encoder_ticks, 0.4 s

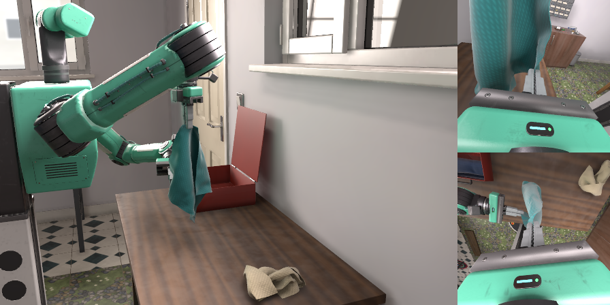R joints 123 32 -98 119 119 -85 66, 430 -79 406, 0 2 -100, 30 -95 -2, 2. L joints 36 42 -59 124 106 -41 -54, 385 -23 212, -17 -96 -23, -99 17 1, 2. Torso joints 686. Base. Camera 130 -1332 618, 32 92 -23, 94 -33 -2
3447,2417,931,3398,3401,1082,2798,2,2459,2529,1372,3458,3259,1584,1434,2,686,0,0,2048

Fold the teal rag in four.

3412,2460,945,3435,3373,1107,2669,0,2562,2599,1355,3520,3158,1536,1625,1,686,0,0,2048
